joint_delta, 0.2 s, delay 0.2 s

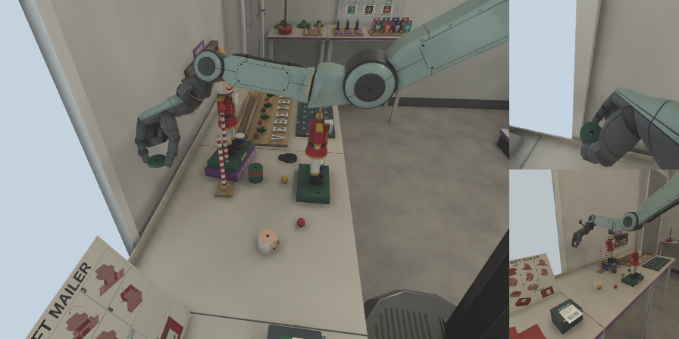R joints 2 49 49 20 -58 8, 889 80 292, 5 42 -90, 99 -10 0, 27, tips 20 23 149, 19 85 150, 8 54 75, -13 52 67. Torso joints 807. Base. Camera 500 655 739, 19 -77 -61, -98 -21 -3

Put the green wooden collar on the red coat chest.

R500501483504515493484t501517497i502484497m500500500r500500500 T535 B500500500
